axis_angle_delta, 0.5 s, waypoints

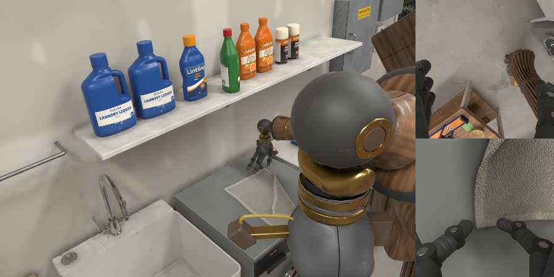R 446 -725 40, 1 1 -100, 75 67 1, 30, tips 0 -25 145, 23 101 131, 0 23 147, -23 103 129. L 426 601 761, 0 0 -100, 0 -100 0, 126, tips 0 76 145, 23 -74 147, 0 -74 147, -23 -74 147. Camera 492 858 1129, 14 -86 -50, -99 -10 -10

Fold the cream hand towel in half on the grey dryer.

right position: 0.3 -0.6 -2.0; rotation: -0.81 0.31 0.49 1.1; gripper: 3.1; thumb: 0.0 -0.1 0.0; index: 0.0 0.2 -0.2; middle: 0.0 0.1 0.0; ring: 0.0 0.0 0.0
left position: -0.1 0.0 0.0
